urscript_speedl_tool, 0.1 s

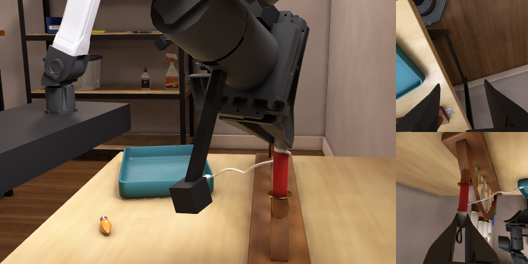R 80 120 482, 55 49 68, -78 1 62, 13. L 12 170 973, 6 100 0, 35 -2 94, 75. Camera 257, 0 23 97, 100 1 0

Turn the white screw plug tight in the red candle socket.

speedl(in_tool([0.000, 0.002, 0.001, 0.84, 0.03, 0.49]), a=5) # right
rq_move(225) # right
speedl(in_tool([0.000, 0.000, 0.000, 0.00, 0.00, 0.00]), a=5) # left
rq_move(0) # left
